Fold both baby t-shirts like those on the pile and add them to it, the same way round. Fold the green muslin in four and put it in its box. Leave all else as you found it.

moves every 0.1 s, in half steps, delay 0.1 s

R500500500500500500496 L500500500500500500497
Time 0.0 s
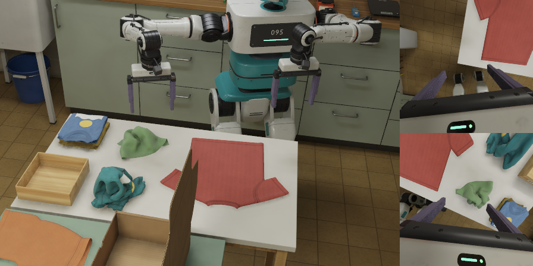C537 R465761634500600500402500483128e442715703 L589754637500600500402500482128e654698673

R508500501 L507500499
R524500504500500500489 L518502500500500500490
R540500508 L531502500
R554500510500498500491e502498490 L541502503500498500493
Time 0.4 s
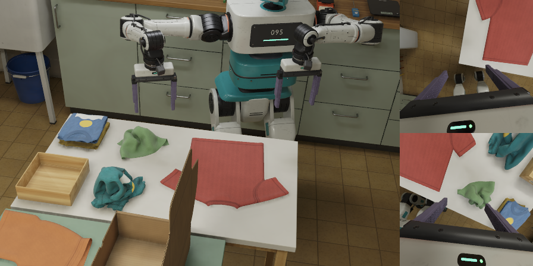C537 R469761635500600500401500483117e442715702 L592754637500600500402500482118e656698673

R564500512 L550504501
R571500514502498499492 L554504500500498500492
R575498513 L557504500
R575500513500498500492 L558504501500498500492
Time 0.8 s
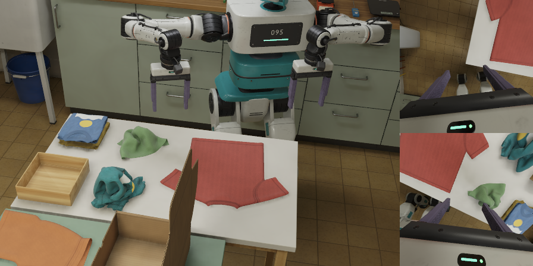C537 R483761637500600500402500481100e444712699 L603755637500600500402500481103e664700676

R574500514 L557504503
R574500514500498497491e518468475 L555504501502498499493
R575500513500498497500e521460475 L557504500
R574500512499498498492 L557504500500500500492e539502525
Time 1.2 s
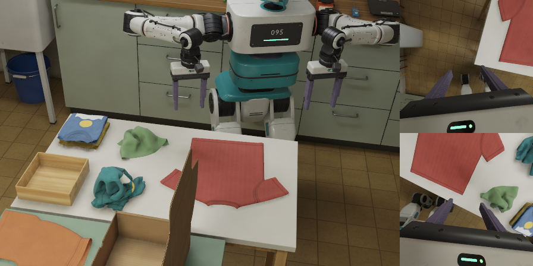C537 R500761640500600500402500480083e447706694 L615755637500600500402500480088e674702680

R574500514 L558504501500498500500e537500526
R574500514502498499491 L555502501500498500493
R573500513 L555504501
R575500513500498497492 L557504500500498500492
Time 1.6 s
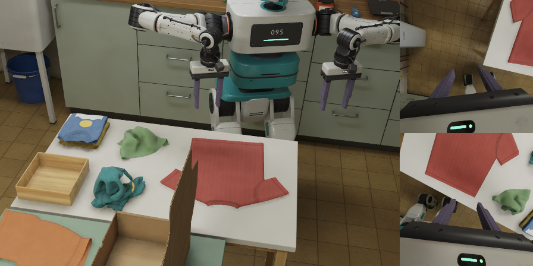C537 R516761643499600500402499479066e453697686 L628756637500600500402500479073e682702686

R575498513 L557504500
R574500514500500500491 L557504500499498498492
R573500513500498500500e553464467 L557504500
R575500513500498497492e556464470 L557504503502498499493
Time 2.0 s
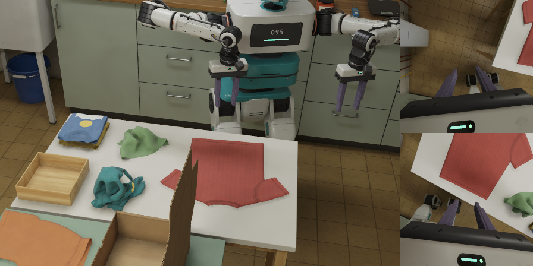C537 R532761646499600500402499478049e463690678 L640757637500600499403500478057e689705691

R574498512 L557504503
R573500513500498500493 L557504500500498500493
R571500514500498500500 L554504500
R568500514500498497496 L551504502500500500497
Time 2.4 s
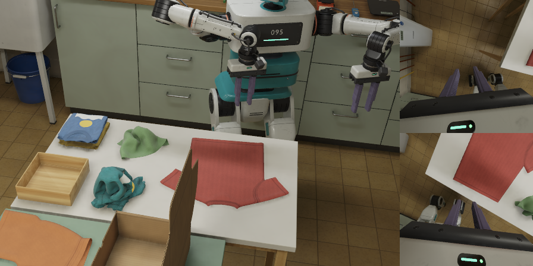C537 R549761648499600500403499477034e476683670 L653758637500600500403500476043e695707696

R556500508 L542502501
R542500507e540486488 L533502499499498498500e507496515
R527500504500500500500 L520500499
hold
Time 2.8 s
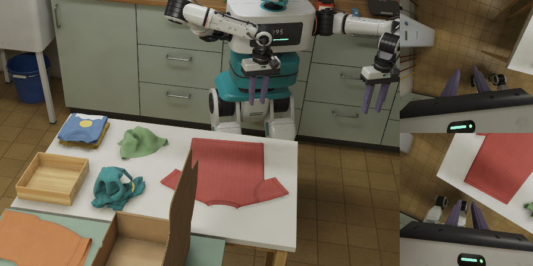C537 R560761650500600500403500476030e487679666 L661759637500600500403500476040e698708701

hold
hold
hold
hold
R500500500 B500500496
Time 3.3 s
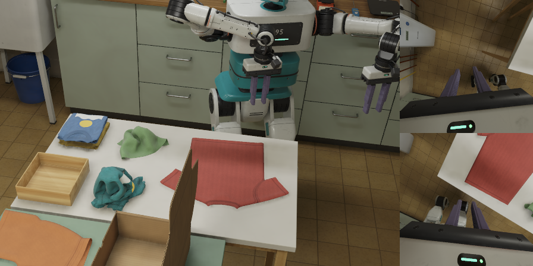C537 R560761650500600500403500476030e488679666 L662759637500600500403500476040e698707701

B500500488
B500500480
B500500472
L499500498 B500500465
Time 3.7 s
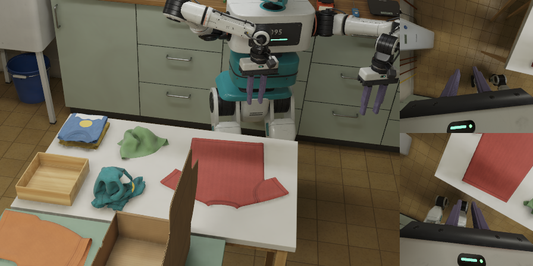C537 R556761651500600500402500480030e486679668 L657759634500600500402500480040e697707697

R498500501 B500500458
B500500452
B500500446
B500500440
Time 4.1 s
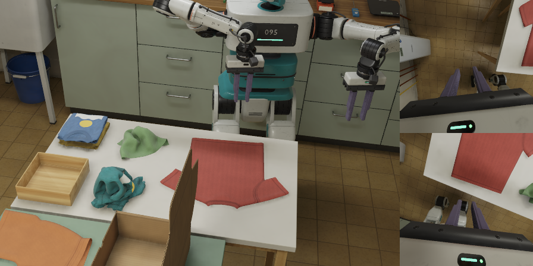C537 R543761654500600500400500494030e477679680 L641759623500600500400500493040e689707682

L497500500 B500500435
R497500500 B500500430
B500500426
L500500500500502500500 B500500423
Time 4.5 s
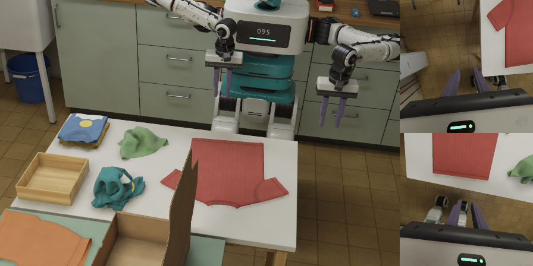C537 R525761662500600500401500514030e465679701 L614759612500600500401500514040e674707660

B500500421
L500500500500500500500 B500500419
B500500418
B500500418
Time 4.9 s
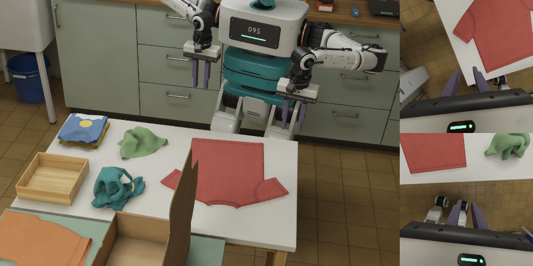C537 R506761677500600500407500538030e457679728 L580759607500600500407500538040e650707639

B500500418
B500500419
B500500421
B500500424
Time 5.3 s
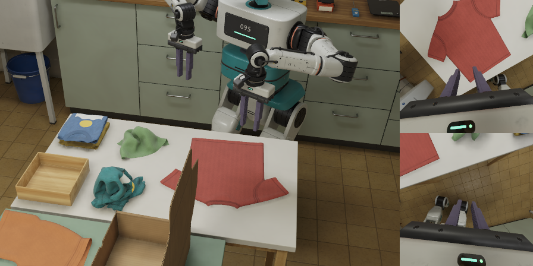C537 R491761696500600500420500560030e456679758 L545759609500600500420500560040e621707623

B500500428
B500500432
B500500437
B500500442
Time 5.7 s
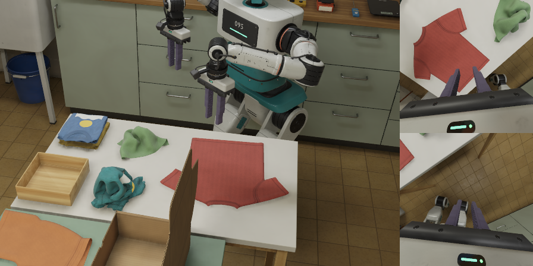C537 R482761715500600500435500576030e462679784 L516759619500600500435500576040e592707616

R502500499 L502500499 B500500448
B500500454
B500500460
B500500467
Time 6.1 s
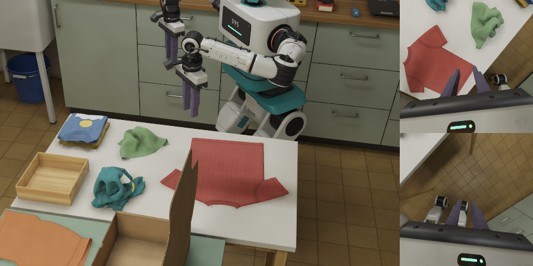C537 R478761729500600500447500585030e470679801 L497759629500600500447500585040e571707614

B500500475
L502500499 B500500483
R500500497 L503500497 B500500491
B503500497
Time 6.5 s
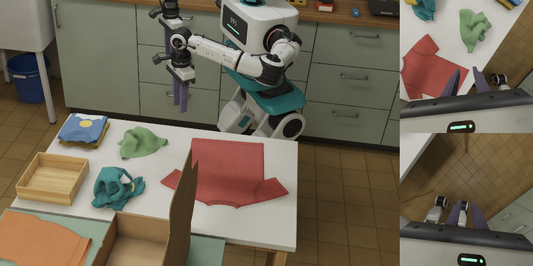C537 R477761736500600500453500588030e474679809 L490759635500600500453500588040e560707615

B512500500
B525500501
B539500501
B550500500
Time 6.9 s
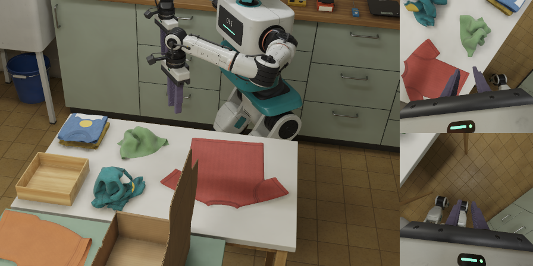C537 R471761733500600500453500588030e470679807 L483758632500600500453500588040e556707613

B557500500
B560500500
B560500500
B556500500
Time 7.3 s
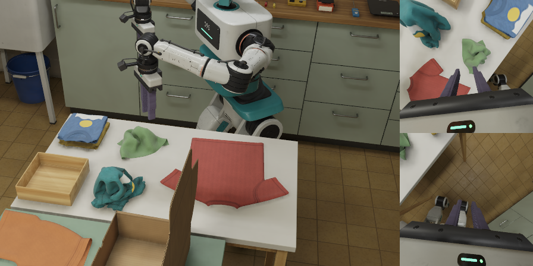C537 R448761722500600500453500588030e448679798 L460759621500600500453500588040e534707603

B548500500
B537500500
B525500500
B511500500
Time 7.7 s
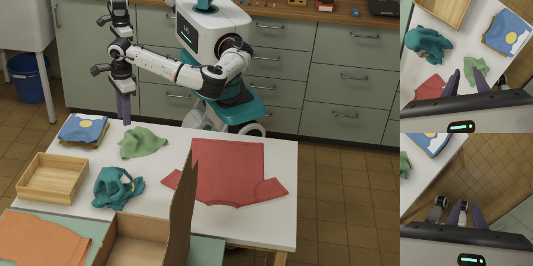C537 R429761714500600500453500588030e428679789 L442759613500600500453500588040e514707594

B502500504
B500500512
B502500522
B504500531
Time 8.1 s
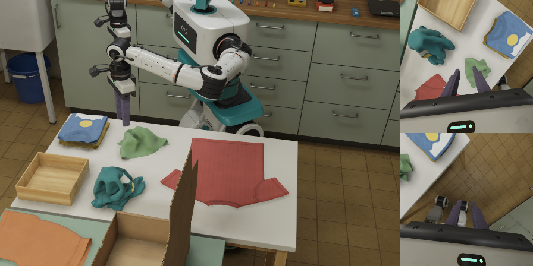C537 R429761712500600500451500587030e424679786 L443758611500600500451500587040e513707593

L502502499 B506500540
L503500500500498500500 B507500548
R500500497 L502500499 B507500556
B507501563
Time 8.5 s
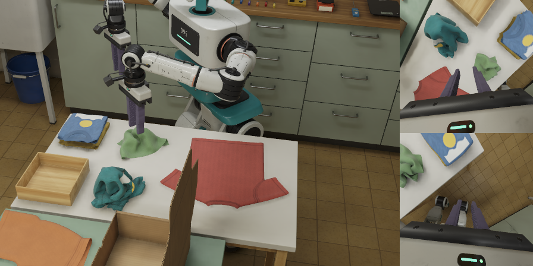C537 R429761698500600500440500580030e416679773 L457759600500600500439500580040e527707591

B508501569
L502500499 B509501573
B510500576
B510500579
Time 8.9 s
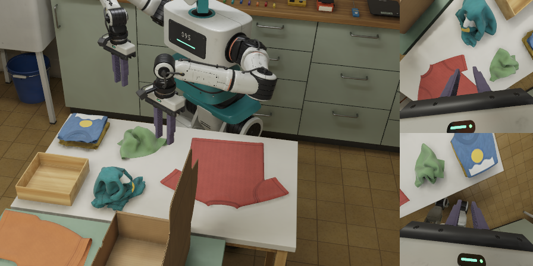C537 R434761676500600500424500565030e406679747 L482759586500600500424500565040e552707593

R500500500500498500500 B509501580
B509501579
B509501578
B509501576
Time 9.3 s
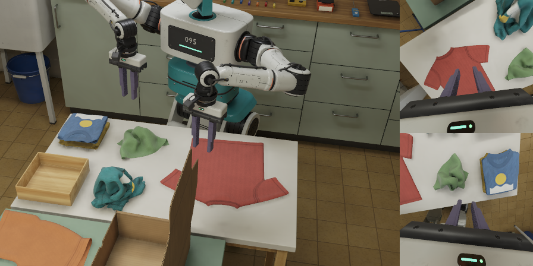C537 R445761653500600500410500544030e400679715 L513759578500600500410500544040e579707601

B509500572
B508500566
B507500560
B506501553
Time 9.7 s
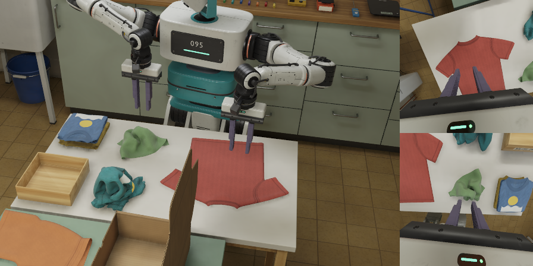C537 R458761636500600500403500524030e402679686 L542759577500600500403500524040e602707614

B506501546
B505500538
R498500501 L497500500 B503500528
B502500518
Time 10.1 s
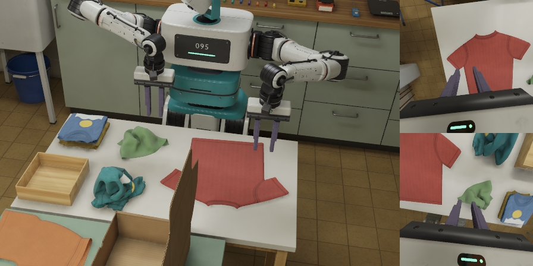C537 R469761626500600500401500511030e407679667 L559759579500600500401500511040e615707625

R498500501499502498500 B501500509
L499500498
hold
hold
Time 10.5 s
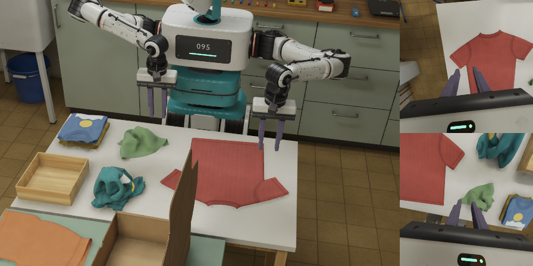C537 R471761625500600500400500510030e407679663 L562759580500600500400500509040e617707628

hold
B500500502
B500500513
B500500530
L503500500 B500500546
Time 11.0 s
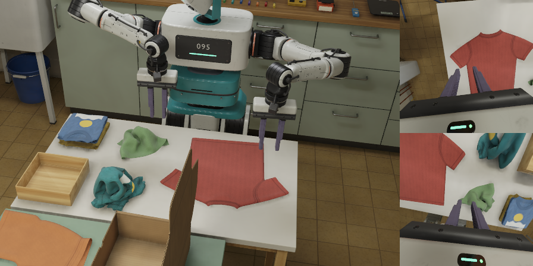C537 R472761625501600500400501508030e408679662 L564759580500600500400500507040e618707629

R503500500 B500500558
R502500499 L503500500 B500500563
R502500499 L501500502 B500500561
B500500552
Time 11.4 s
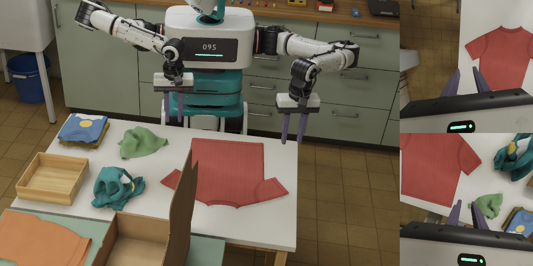C537 R487761619500600500400500492030e418679645 L585759590500600500400500491040e631707647

B500500539
B500500522
R497500500 L497500497
hold
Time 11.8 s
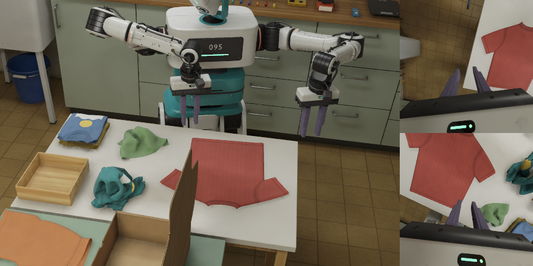C537 R499761616500600500402500479030e427679634 L599759600500600500402500479040e638707662

hold
hold
hold
R515500506500502500500 L490504490500502500500
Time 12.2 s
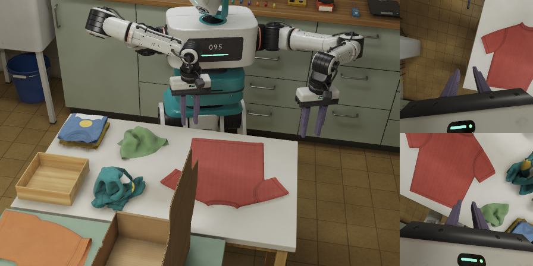C537 R498761616500600500402500480030e426679634 L599759599500600500402500479040e638707662

R530502511500506500500 L479508478500506500500
R548506518500508500500 L471514467500510500500
R561508520500510500500 L464516462500510500500
R569510524500512500500e569484490 L460520458500512500500
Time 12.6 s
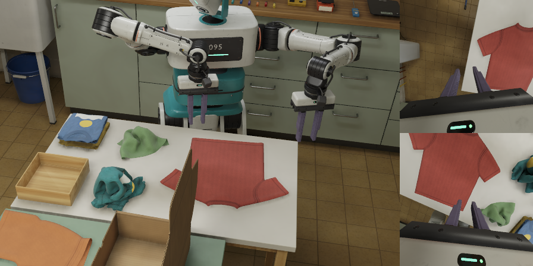C537 R506762619500600500401500484030e432678632 L594761594500600500401500484040e634708657

R572514524500514500500e573486492 L460524458498514501500
R572518524500514500500e573494492 L463526461498514501500
R567518522502512499500e566502489 L465524464499512498500
R540512514e532524479 L478516479499508498500
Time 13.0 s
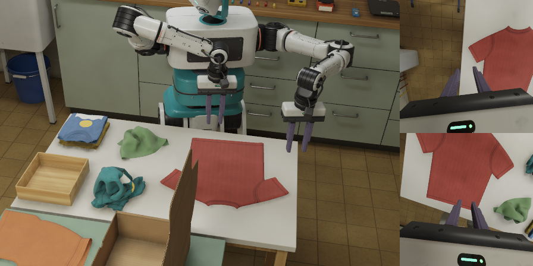C537 R522765624499600500400499494030e449675630 L585766586500600500400500494040e626709649

R514504504e496548467 L492506494
Re484560464
Re485564466
Re489566468
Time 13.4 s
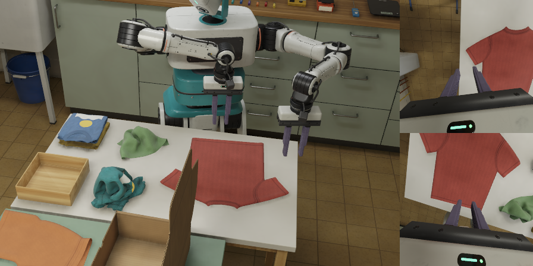C537 R525766625500600500400500496030e452684623 L583767584500600500400500496040e623710647

Re494568471
Re500570474
Re502574477
R518506506500504500500e521552485 L494508492500504500500
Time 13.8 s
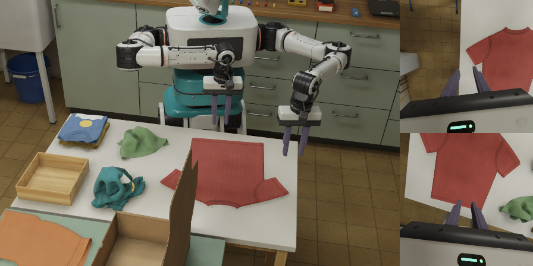C537 R525766625500600500400500496030e450699617 L583767584500600500400500496040e623710647

R545518514500510500500e552522494 L481520480500510500500
R565524519498514501500e568510498 L474530475500512500500
R568526519498514501500e572506503 L477532478500514500500
R568528519500512500500 L479532481500512500500
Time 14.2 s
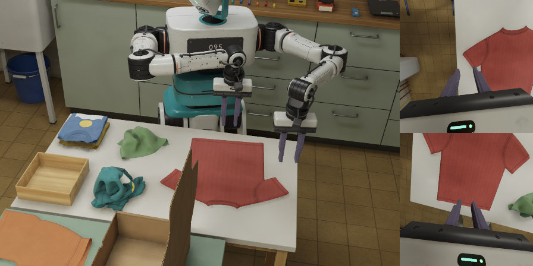C537 R535770627500600500400500504030e460706615 L579772580500600500400500503040e620711644

R568530517499508498500 L482532484500510500500
R571532517500506497500 L484536487
R572536518 L488536489498502501500
R570544515 L490540490
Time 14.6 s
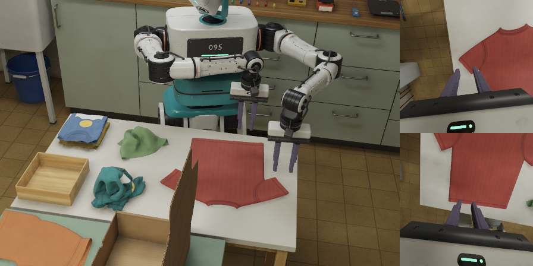C537 R551777631500600500400500510030e475709617 L575779577500600500400500509040e615715640

R560548513 L489542493
R543552509 L493544495
R524554504 L499546498e497512497
R510550500e507516502 L500544500e500512500
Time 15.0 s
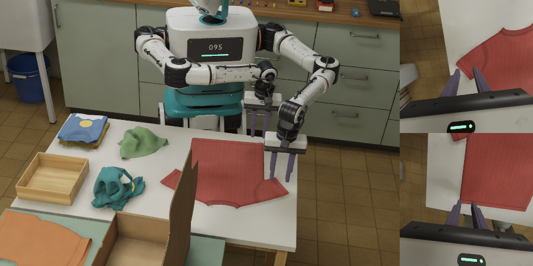C537 R562788634500600500400500510030e488715620 L574789575500600500400500510040e613720639

R504542499e503518500 L499536498
R501528502e503512500 L500524500
Re500504500
R500500500
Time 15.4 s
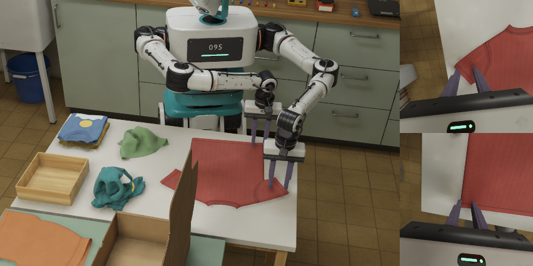C537 R563796633500600500400500510030e489719620 L574796575500600500400500510040e613722639

hold
hold
hold
R500502500 L500502500
R500506500 L500508500
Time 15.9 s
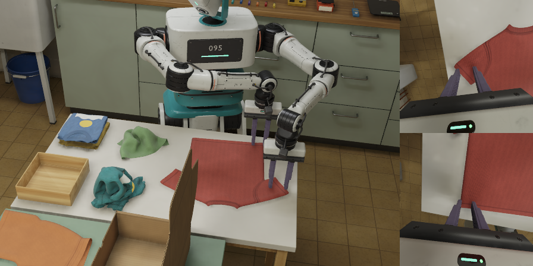C537 R563796633500600500400500510030e489719620 L574796575500600500400500510040e613723639

R500510500 L500512500
R500512500 L500514500
R500512500 L500510500
R500510500
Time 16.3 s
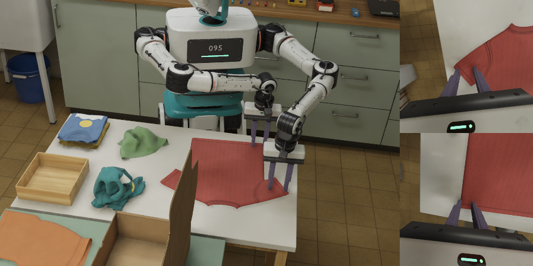C537 R563798633500600500400500510030e489720620 L574798575500600500400500510040e613724639

R500506500
R500506500
L500504500
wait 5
R500504500500500500496 L499504498500500500491
R497504500 L497504500
R496506501500500500490 L496504501500500500490
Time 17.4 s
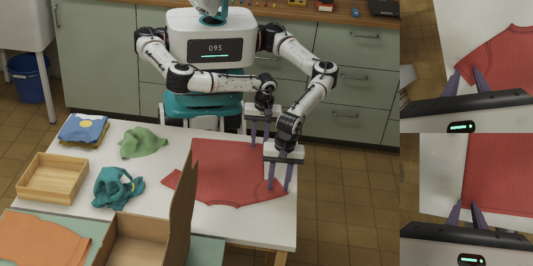C537 R563798633500600500400500510030e490721621 L574798575500600500400500509040e613724639

R494506499500500500490 L494504499501500502492
R494504499500500500490 L494504499501500502490
R494506499 L493504501
R494506499500500500496 L493504501500500500495
